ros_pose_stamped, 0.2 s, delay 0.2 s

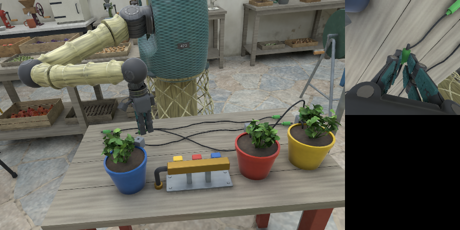R 581 -250 88, -1 2 -100, -98 -21 0, 14. Camera 1330 -245 588, -84 12 -52, 19 98 -8
pose: {position: {x: 0.5807, y: -0.2502, z: 0.0883}, orientation: {x: -0.778, y: 0.628, z: 0.008, w: 0.004}}
gripper: {position: 0.0142}

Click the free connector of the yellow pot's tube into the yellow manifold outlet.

pose: {position: {x: 0.6284, y: -0.2155, z: 0.0914}, orientation: {x: -0.904, y: 0.428, z: 0.002, w: 0.004}}
gripper: {position: 0.0001}
